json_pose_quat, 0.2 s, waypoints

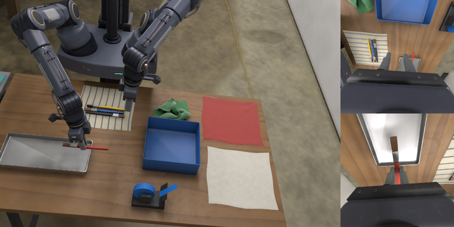R 576 -24 85, 6 18 -98, -100 0 -6, 13. L 474 136 238, 0 -7 -100, 100 -1 0, 36. Base. Camera 1449 208 1248, -68 7 -73, -4 99 12
{"right": {"position": [0.576, -0.024, 0.085], "rotation": [0.084, -0.706, 0.702, 0.040], "gripper": 0.013}, "left": {"position": [0.474, 0.136, 0.238], "rotation": [0.024, 0.710, 0.703, -0.026], "gripper": 0.036}, "base": [0.000, 0.000, 0.000]}

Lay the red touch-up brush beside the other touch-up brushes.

{"right": {"position": [0.497, -0.013, 0.086], "rotation": [0.091, -0.711, 0.697, 0.029], "gripper": 0.009}, "left": {"position": [0.475, 0.136, 0.238], "rotation": [0.024, 0.709, 0.704, -0.027]}, "base": [0.000, 0.000, -0.001]}
